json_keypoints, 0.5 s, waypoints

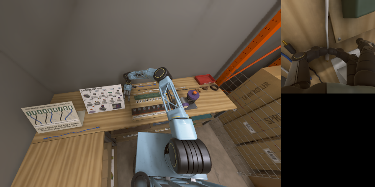R 730 405 12, -25 5 -97, -96 12 25, 0, tips 0 -12 160, 30 95 176, 0 8 161, -30 95 176. Base. Head 3 53. Camera 14 208 1004, 60 3 -80, 5 -100 0
{"arm": {"points": [759.9, 398.6, 128.0, 740.0, 403.7, 9.4, 720.7, 406.1, 14.4], "thumb": [0.0, -12.2, 159.6], "index": [30.3, 94.9, 175.9], "middle": [0.0, 7.6, 161.4], "ring": [-30.3, 94.6, 176.1]}, "base": [0.0, 0.0, 0.000], "head": [0.054, 0.925]}

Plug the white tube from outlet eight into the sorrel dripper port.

{"arm": {"points": [755.6, 392.0, 128.5, 740.1, 405.4, 9.8, 720.6, 404.4, 13.9], "thumb": [0.0, -4.2, 154.5], "index": [30.3, 94.8, 176.0], "middle": [0.0, -5.0, 154.3], "ring": [-30.3, 95.0, 175.8]}, "base": [-0.1, 0.0, -0.001]}
